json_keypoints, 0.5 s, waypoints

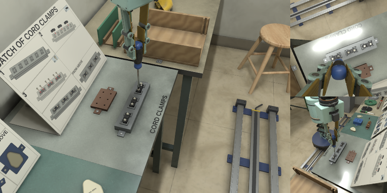R 632 -652 212, 0 0 -100, 49 87 0, 32. Camera 394 28 726, 21 -67 -71, -96 -29 0
{"arm": {"points": [631.9, -652.5, 331.7, 619.1, -674.9, 211.7, 644.4, -629.7, 211.8]}}

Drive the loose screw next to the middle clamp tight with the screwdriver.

{"arm": {"points": [631.4, -650.8, 337.7, 627.9, -660.6, 217.8, 635.9, -642.3, 217.7]}}
